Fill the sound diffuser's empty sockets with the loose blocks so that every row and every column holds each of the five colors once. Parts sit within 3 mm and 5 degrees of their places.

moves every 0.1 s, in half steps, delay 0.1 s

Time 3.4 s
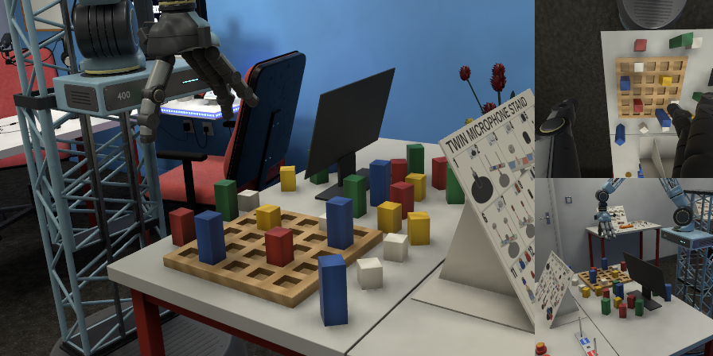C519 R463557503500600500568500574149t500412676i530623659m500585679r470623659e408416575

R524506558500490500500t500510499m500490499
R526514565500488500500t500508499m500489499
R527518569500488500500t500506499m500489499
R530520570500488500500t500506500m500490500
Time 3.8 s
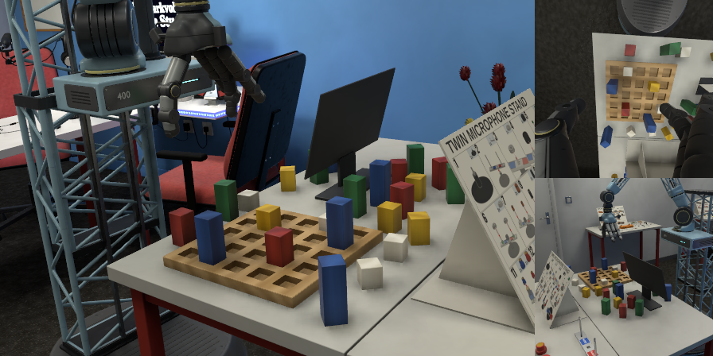C519 R467559516500600500561500579124t500424676i530623659m500571678r470623659e409413580

R529524568502488499500t500507500m500490500
R527526569502488499500t500508500m500489500
R527526567500488500500t500508500m500488500
R529524568500488500500t500509500m500488500
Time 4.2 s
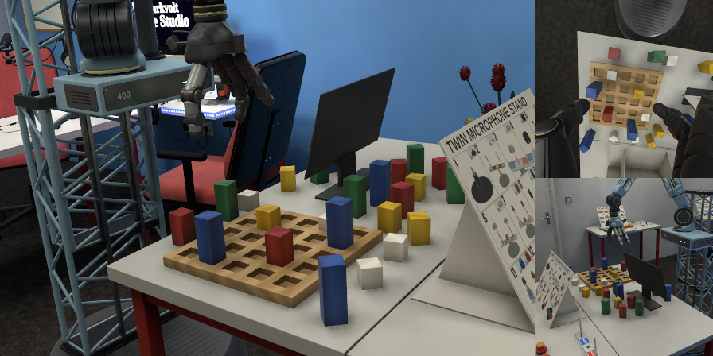C519 R473565531500600500554500584104t500431676i530623659m500559678r470623659e413412584

R529526568500488500500t500509500m500488500
R527528567502488499500t500509500m500488500
R527528567502488499500t500509500m500488500
R526528565500488500500t500509500m500489500
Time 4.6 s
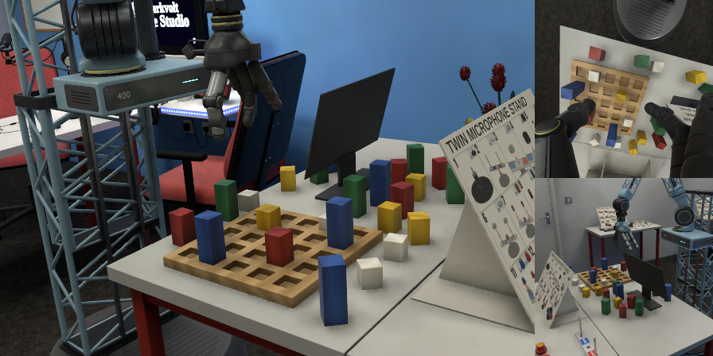C519 R480570546500600500546500589081t500440676i530623659m500545678r470623659e417412586

R526530565500488500500t500509500m500495500
R527530567502488499500t500509500m500496500
R527530567502488499500t500510500
R527532567501488498500t500512500
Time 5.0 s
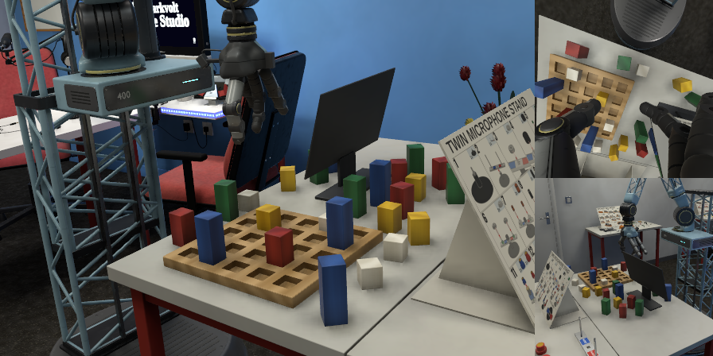C519 R485577560499600500538500592064t500450676i530623659m500537678r470623659e423413586

R526532565499488498500t500501500
R526532565500488500500t500506499i500500499m500488498r500500499
R528532565502488499500t500502500i500502498m500499500r500502498
R528534565502488499500t500505500
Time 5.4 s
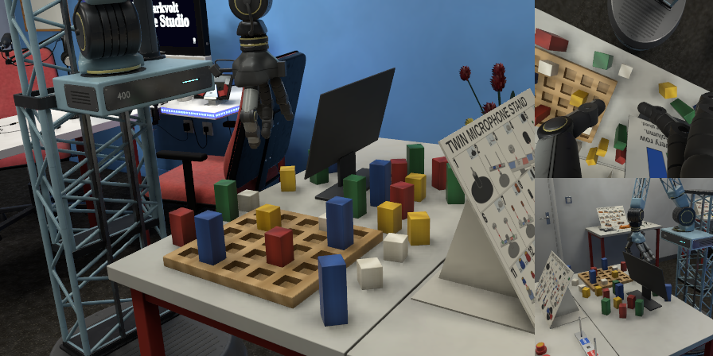C519 R491584574499600500530500596051t500457676i530621660m500531677r470621660e432415587

R526536563500488500500t500501500m500504501
R524536566500490500500t500504500i500505496m500503501r500505496
R526536565499490498500
R525536561499488498500i500503497r500503497
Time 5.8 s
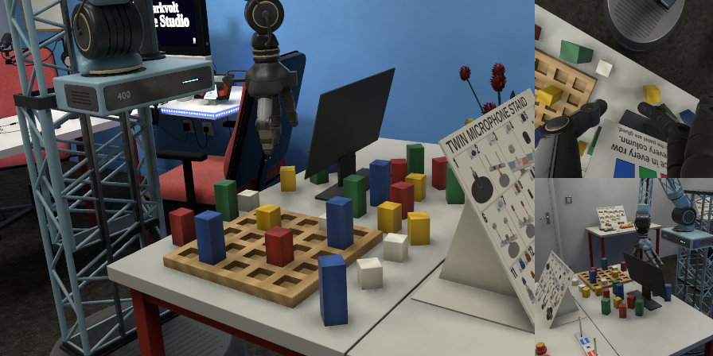C519 R497592588499600500522500598051t500460676i530623658m500534678r470623658e444418588

R524538559502488499500i500501499m500501500r500501499
R524540558502490499500
R519538549500492500500
R516534539500492500500
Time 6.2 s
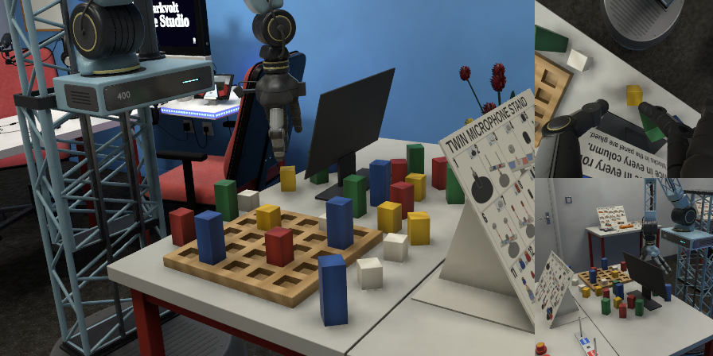C519 R502600601500600500514500599050t500462676i530625656m500535678r470625656e458423593

R510526526
R504522513499498498500
R502512506499498498500
R501504504
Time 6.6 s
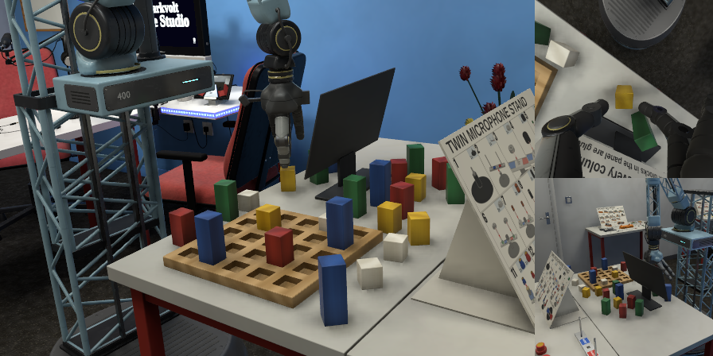C519 R504606606500600500511500599050t500462676i530625657m500536678r470625657e467427597

hold
hold
R500502500
R499516496500498500500
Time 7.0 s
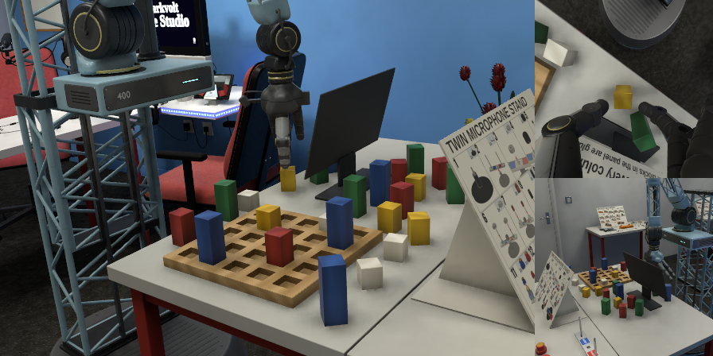C519 R504606606500600500510500599050t500462676i530625657m500536678r470625657e468427598

R498528494500496500500t500502500m500498500
R499532498t500505500m500495500
R500526500
R500518500t500505500m500495500
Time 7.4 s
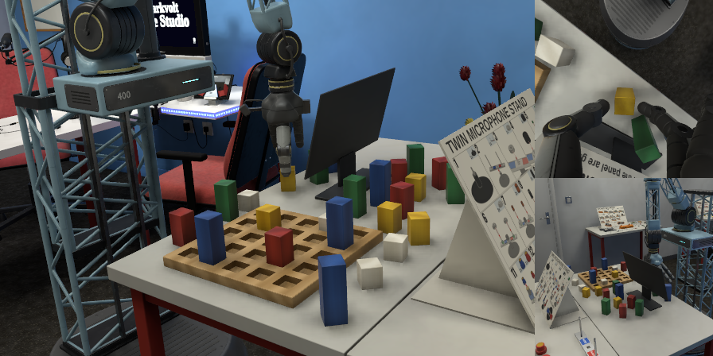C519 R504612606500600500508500600045t500464676i530625657m500533678r470625657e472430598

R500510500t500505500m500495500
Rt500505500m500495500
Rt500505500m500495500
R499500498t500505500m500495500
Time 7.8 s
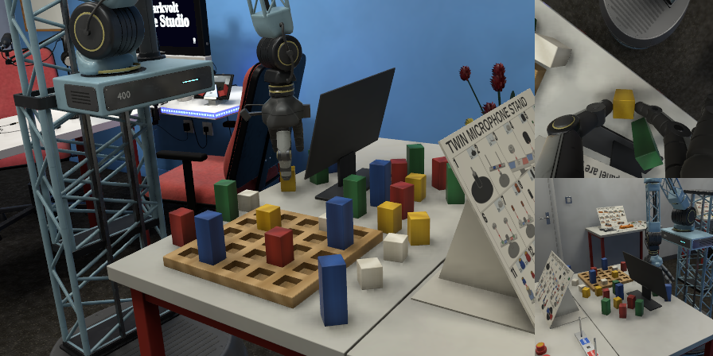C519 R504614606500600500508500600035t500470676i530625657m500528678r470625657e476432599

R499496498t500504499i500499501m500493498r500499501
R499480498500502500500t500512496i500495504m500480493r500495504
R495460497501508502500t500520492i500493506m500468486r500493506
R481440487502518501500t500522491i500493506m500465484r500493506
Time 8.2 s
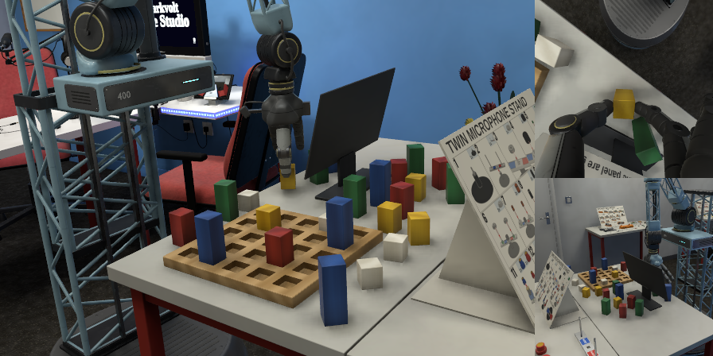C519 R504611605500600500510500600031t500472676i530622659m500526678r470622659e474431599

R466430471502530501500t500523491i500492506m500465484r500492506
R453430456502536501500t500522492i500492506r500492506e405448489
R444438446502538501500i500492506r500492506e411450509
R442448440502538501500i500492505r500492505e421458514
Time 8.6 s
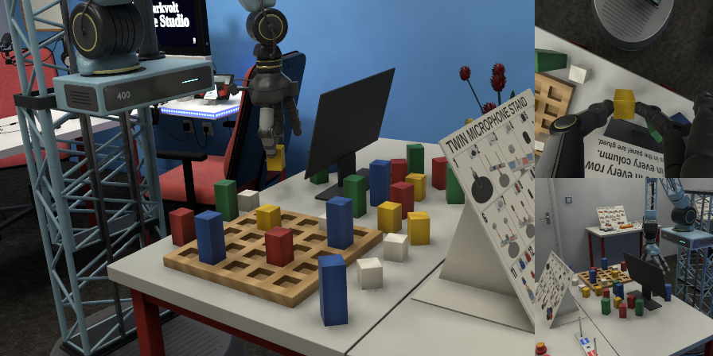C519 R496597598499600501532499595029t500473675i530613666m500526678r470613666e456421595

R441454437502536501500i500492505r500492505e425466506
R441458430503536503500i500492505r500492505e425474496
R442462426503538503500i500492505r500492505e429480494
R445466423502538501500e438484496
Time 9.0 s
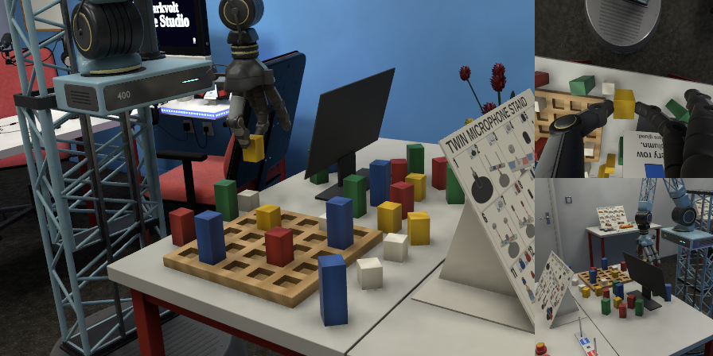C519 R483587584499600504557497582029t500473675i530604672m500525678r470604672e438413596

R451468421502538501500e448488495
R456474417502538501500e458492492
R462476416502538501500
R465480414502538499500
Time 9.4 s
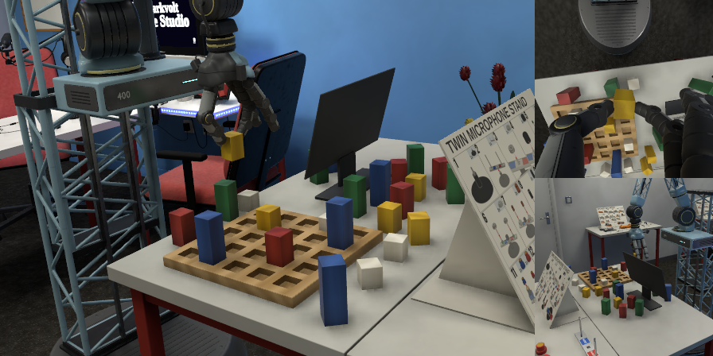C519 R473580567501600506578496563029t500473675i530599675m500525678r470599675e426410595

R471482413502538499500
R477486411502538501500
R485488410502538501500
R493492410500538500500
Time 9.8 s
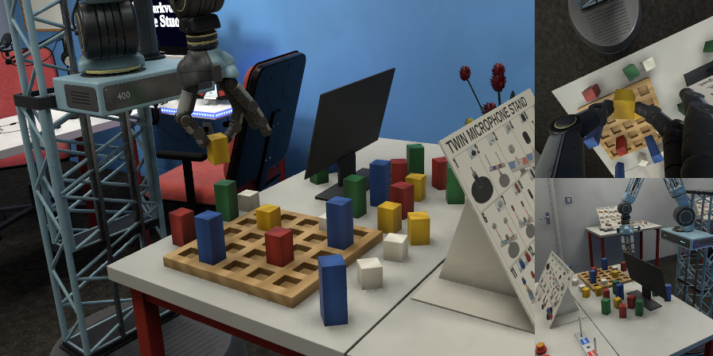C519 R467577548503600508592494538029t500473675i530599675m500525678r470599675e421411590

R497496409499538498500
R504500409501538498500
R510502409502536499500
R516506409500536500500
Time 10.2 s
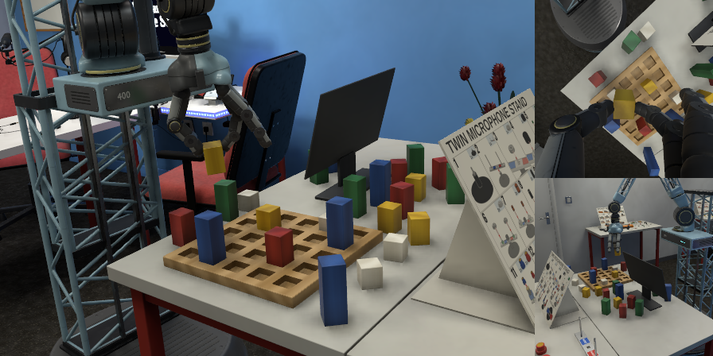C519 R467576528506599508599493510029t500473675i530599675m500525678r470599675e421415581

R521512410499538498500
R525518411499538498500
R529522412499538498500
R535530416499538496500
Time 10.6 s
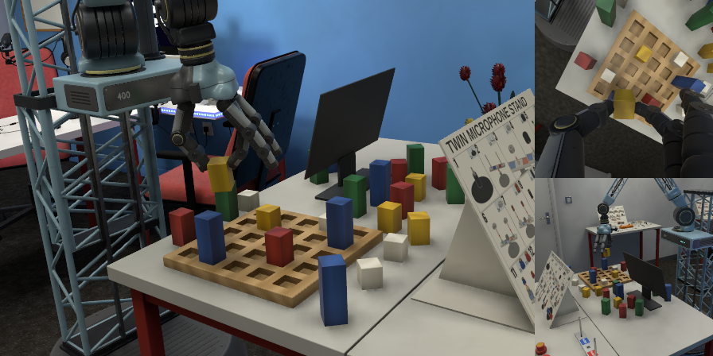C519 R472579508509599507598493482029t500473675i530599675m500525678r470599675e426422570

R538538417499538496500
R539552423499538496500
R540564431499538496500
R532572448499532496500
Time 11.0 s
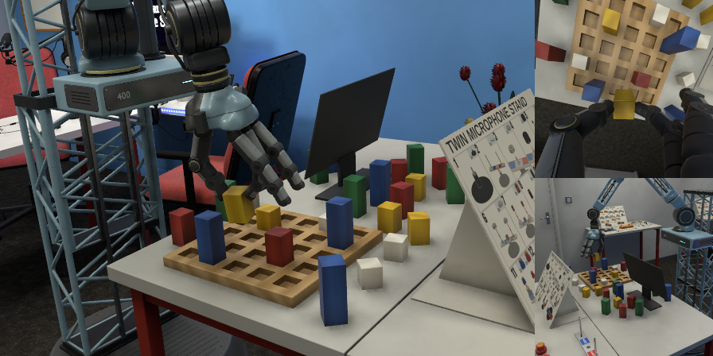C519 R481589491512599505588491454029t500473675i530599675m500526678r470599675e434432558

R522574462497528497500
R513562479498520499500
R506544494498512499500
R502522501
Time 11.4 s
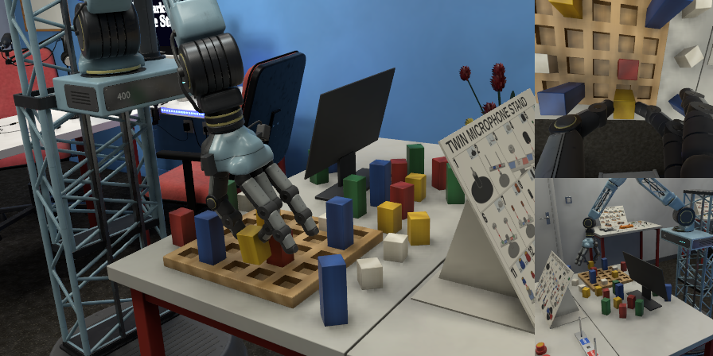C519 R485603484514599502578491439029t500473675i530599675m500526678r470599675e441444548

hold
hold
hold
hold
R505510503499502498500
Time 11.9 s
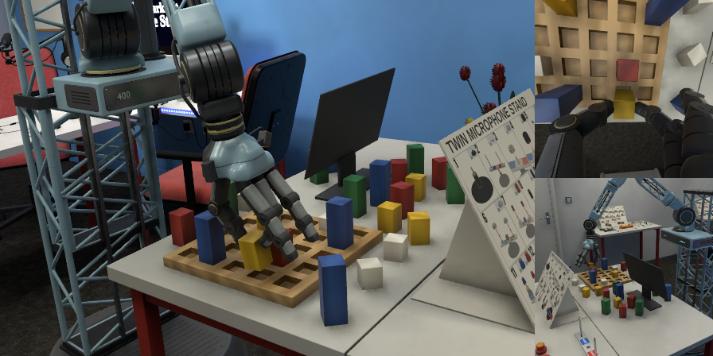C519 R485605484514599501578490438029t500473675i530599675m500525678r470599675e441446547

R510520505
R507520504
R502512501
R498506501
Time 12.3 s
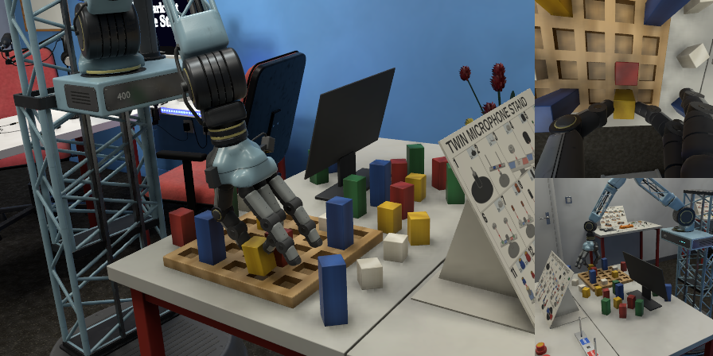C519 R486608484515599501577489437029t500473675i530599675m500525678r470599675e442447546

R496506499
R492504500
R489502499
R496502499499500504500
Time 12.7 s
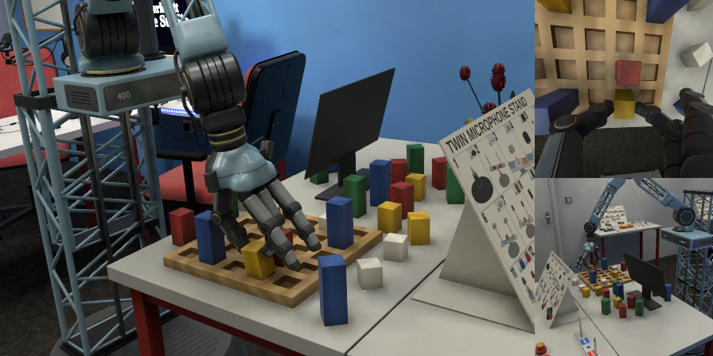C519 R485609484515599501577489437029t500473675i530599675m500525678r470599675e442448545

R504506501498500513500
R511510503499500517500
R511512503499500517500
R509510501498500513500
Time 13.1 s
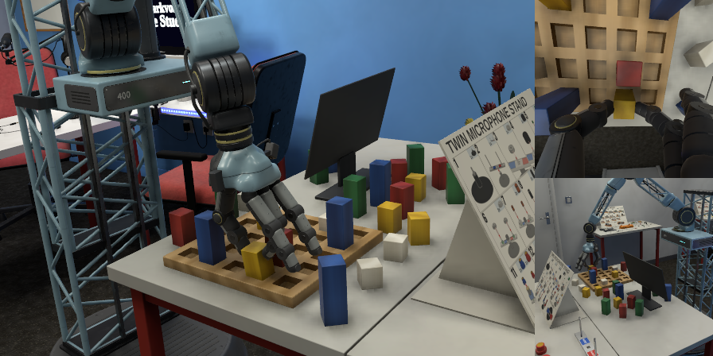C519 R486610485508600500578494437029t500473675i530599675m500526678r470599675e448449548

R509508501497500509500
R504506501498500507500
hold
hold
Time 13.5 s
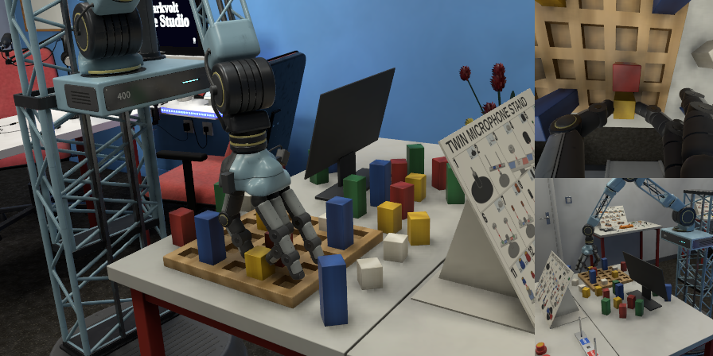C519 R487612485501600499578498437029t500473675i530599675m500526678r470599675e456452550

Rt500516494m500472489
Rt500506498m500490497
Rt500499500m500500501
Rm500501500
R500500500t500499500
Rm500500499
Rt500497500m500502500
Rt500494500i500508495m500505499r500508495
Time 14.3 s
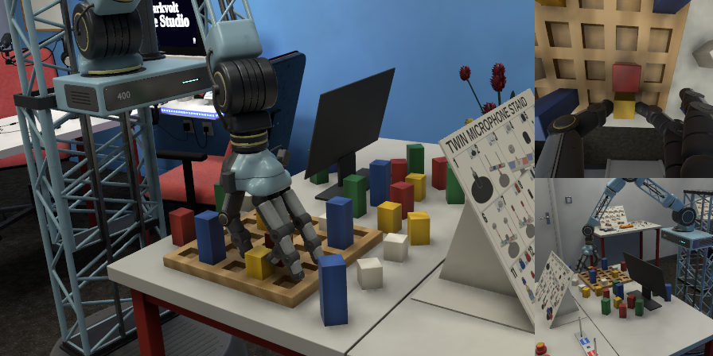C519 R487612485501600499578499437034t500471675i530599675m500528678r470599675e457452551

Rt500493500i500514491r500514491
Rt500496500i500519487m500503500r500519487
R500496500i500515489r500515489
R500482500i500512491r500512491
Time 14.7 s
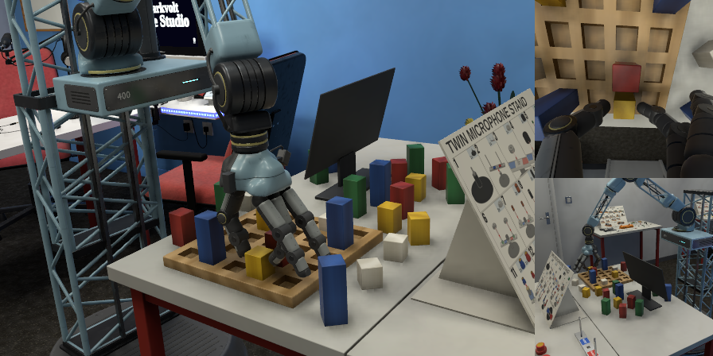C519 R487612485501600499578499437044t500465675i530614665m500533678r470614665e457452551

R500464500502502499500t500498500i500508494m500502500r500508494
R504440501502508499500t500497500m500503500e496468528
R514424498500514500500
R537426497500522500500i500501499r500501499
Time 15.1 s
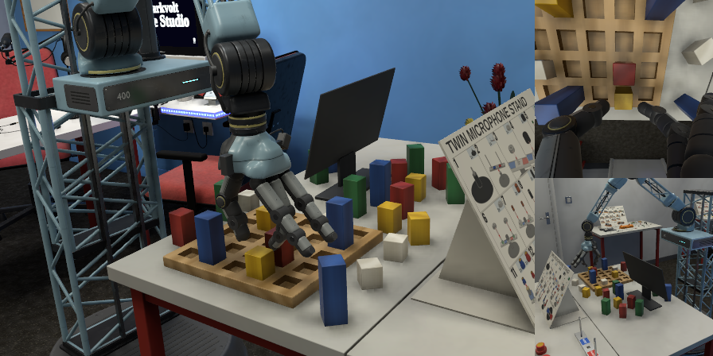C519 R488602484501600499575499434048t500463675i530623658m500535678r470623658e456447554

R556442493501530502500i500502498r500502498
R570462489501534502500
R576476489501534502500
R579490491502534499500i500503497r500503497
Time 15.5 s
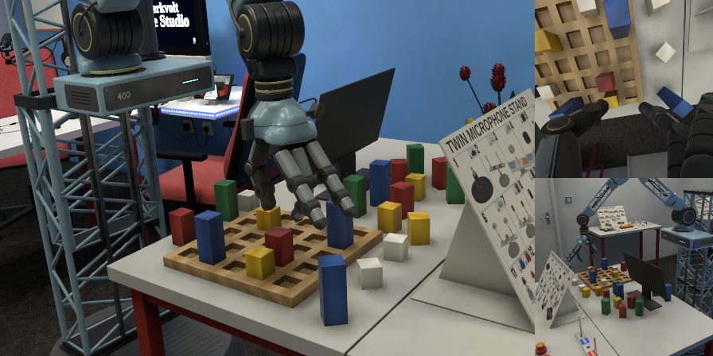C519 R500591483500600499559499419050t500462675i530623659m500536678r470623659e461444562

R583502489502536499500
R580514488500536500500
R581524490500534500500
R576538489500534500500
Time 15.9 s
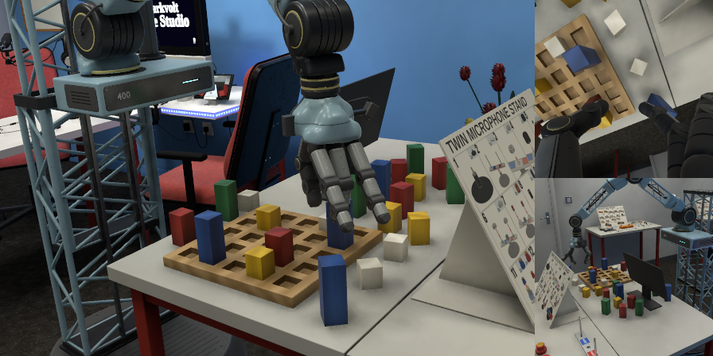C519 R518592481500600500535500406050t500462675i530623659m500536678r470623659e472452563

R570552489499532498500
R553562494499528498500
R534562496498522499500
R518552497498514499500
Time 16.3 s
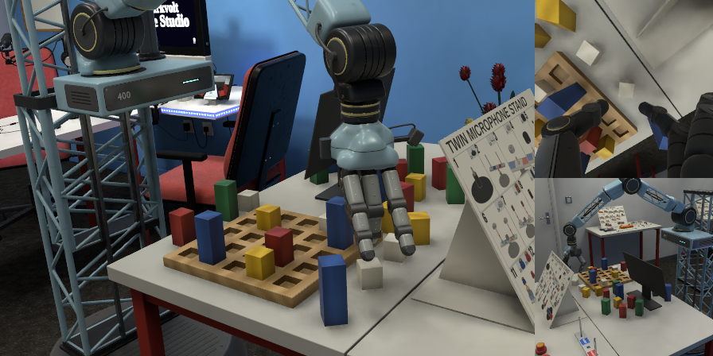C519 R531603479499600501513501401050t500462675i530623659m500536678r470623659e483466561

R508536498499508498500
R500518500499504498500
hold
hold
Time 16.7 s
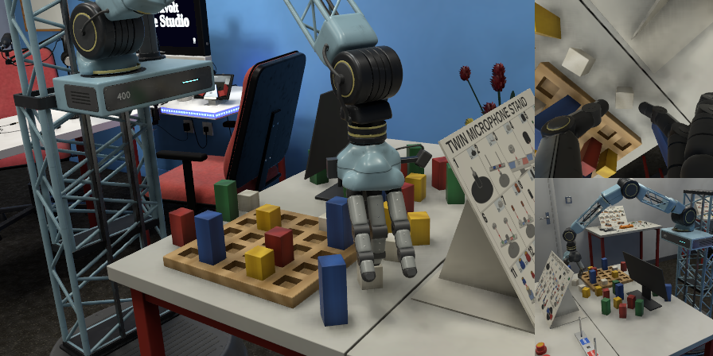C519 R533610479500600500507500400050t500462675i530623659m500536678r470623659e486473560

hold
R499482498500502500500
R498460499500506500500
R493434496500514500500
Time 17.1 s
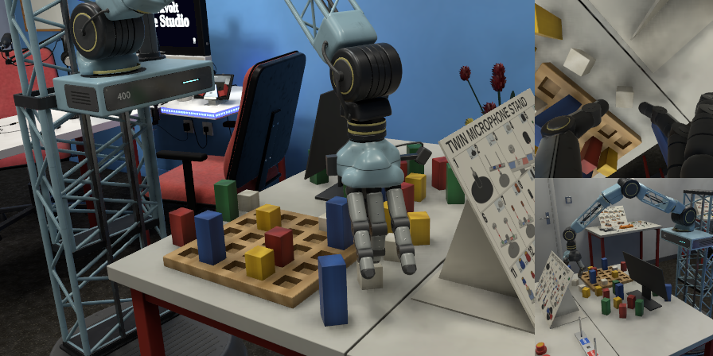C519 R533608479500600500506500400050t500462675i530622659m500536678r470622659e486472560

R485418492500524500500
R479422486500530500500
R473438481501534502500
R470460476501536502500
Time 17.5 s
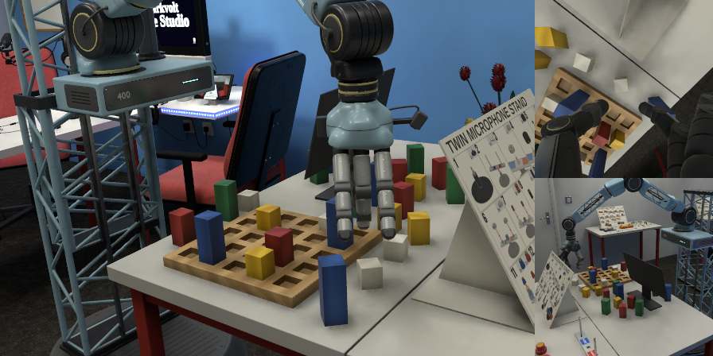C519 R529592477500600499487500401050t500462675i530622659m500536678r470622659e483463564

R467476475500536500500
R465490475500536500500e499502496
R463500476502534499500e502508493
R465512475502534499500e501512489
